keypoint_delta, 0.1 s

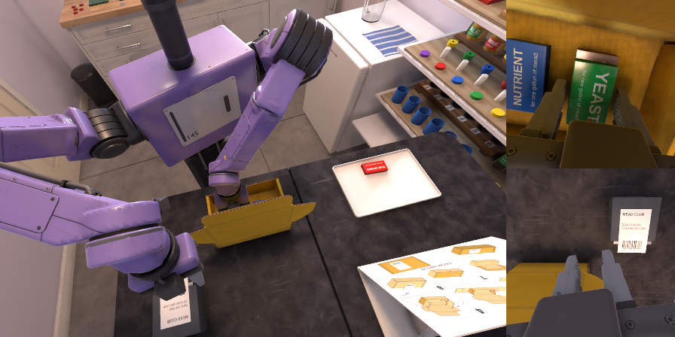R -152 465 43, 7 98 -16, -92 0 -40, 28. L -102 719 260, 4 98 -17, -97 0 -23, 56. Base. Camera 760, -6 85 52, 100 7 0

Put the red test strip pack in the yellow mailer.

R500500500 L499490501 B500500500
